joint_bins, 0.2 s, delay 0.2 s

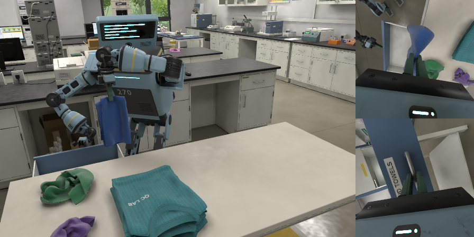R joints 71 54 -122 111 -60 -72 37, 396 -243 691, 93 22 -29, -28 -9 -96, 12. L joints 135 23 -84 92 109 -103 23, 479 78 1113, -1 0 -100, 76 65 0, 8. Torso joints 407. Base. Camera 1608 795 1516, -88 -29 -37, -31 95 -3

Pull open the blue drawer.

126 132 127 129 123 127 130 0 128 128 128 128 128 128 128 12 128 128 128 128
